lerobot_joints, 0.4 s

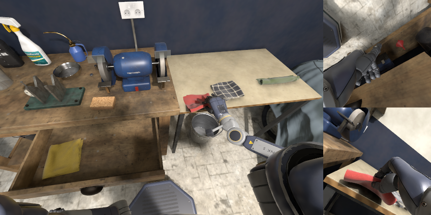R joints 94 66 -131 105 -80 -31 140, 496 -297 866, 72 11 -68, 68 5 73, 0, tips 15 35 125, 20 50 125, 5 50 126, -13 48 122, -28 88 110. L joints 79 -12 35 86 57 -97 67, 157 434 714, 100 9 1, -1 0 100, 0, tips 64 -96 80, 20 -33 103, 5 -36 101, -8 -31 95, -22 -29 72. Torso joints 547. Base. Head -8 53. Camera 104 -11 1400, 59 -8 -80, -14 -99 0
{"right_j1.pos": 94.2, "right_j2.pos": 66.0, "right_j3.pos": -131.3, "right_j4.pos": 104.9, "right_j5.pos": -79.5, "right_j6.pos": -31.4, "right_j7.pos": 140.1, "right_grip.pos": 0, "right_thumb_x.pos": 14.9, "right_thumb_y.pos": 34.9, "right_thumb_z.pos": 125.2, "right_index_x.pos": 20.0, "right_index_y.pos": 49.7, "right_index_z.pos": 125.3, "right_middle_x.pos": 4.9, "right_middle_y.pos": 50.1, "right_middle_z.pos": 125.8, "right_ring_x.pos": -12.9, "right_ring_y.pos": 47.8, "right_ring_z.pos": 121.8, "right_little_x.pos": -28.2, "right_little_y.pos": 88.4, "right_little_z.pos": 109.5, "left_j1.pos": 79.0, "left_j2.pos": -11.9, "left_j3.pos": 35.5, "left_j4.pos": 86.2, "left_j5.pos": 56.6, "left_j6.pos": -97.5, "left_j7.pos": 67.0, "left_grip.pos": 0, "left_thumb_x.pos": 64.4, "left_thumb_y.pos": -95.6, "left_thumb_z.pos": 79.9, "left_index_x.pos": 19.7, "left_index_y.pos": -33.4, "left_index_z.pos": 102.9, "left_middle_x.pos": 5.4, "left_middle_y.pos": -35.5, "left_middle_z.pos": 100.6, "left_ring_x.pos": -8.4, "left_ring_y.pos": -30.7, "left_ring_z.pos": 95.1, "left_little_x.pos": -22.1, "left_little_y.pos": -29.1, "left_little_z.pos": 72.4, "t1.pos": 547.1, "forward.pos": 0.0, "left.pos": 0.0, "turn_left.pos": 0.0, "pan.pos": -8.0, "tilt.pos": 53.1}

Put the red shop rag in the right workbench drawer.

{"right_j1.pos": 90.4, "right_j2.pos": 79.6, "right_j3.pos": -122.9, "right_j4.pos": 108.8, "right_j5.pos": -65.7, "right_j6.pos": -16.5, "right_j7.pos": 141.0, "right_grip.pos": 0, "right_thumb_x.pos": 17.3, "right_thumb_y.pos": 60.8, "right_thumb_z.pos": 115.4, "right_index_x.pos": 19.3, "right_index_y.pos": 36.0, "right_index_z.pos": 119.9, "right_middle_x.pos": 5.0, "right_middle_y.pos": 43.4, "right_middle_z.pos": 122.5, "right_ring_x.pos": -12.5, "right_ring_y.pos": 47.2, "right_ring_z.pos": 122.0, "right_little_x.pos": -27.8, "right_little_y.pos": 89.1, "right_little_z.pos": 109.6, "left_j1.pos": 79.0, "left_j2.pos": -11.9, "left_j3.pos": 35.4, "left_j4.pos": 86.2, "left_j5.pos": 56.5, "left_j6.pos": -97.4, "left_j7.pos": 67.0, "left_grip.pos": 0, "left_thumb_x.pos": 64.5, "left_thumb_y.pos": -95.5, "left_thumb_z.pos": 79.9, "left_index_x.pos": 19.6, "left_index_y.pos": -33.3, "left_index_z.pos": 102.9, "left_middle_x.pos": 5.4, "left_middle_y.pos": -35.4, "left_middle_z.pos": 100.5, "left_ring_x.pos": -8.4, "left_ring_y.pos": -30.6, "left_ring_z.pos": 95.0, "left_little_x.pos": -22.2, "left_little_y.pos": -29.1, "left_little_z.pos": 72.5, "t1.pos": 547.1, "forward.pos": 0.0, "left.pos": 0.0, "turn_left.pos": 0.0, "pan.pos": -8.0, "tilt.pos": 53.1}
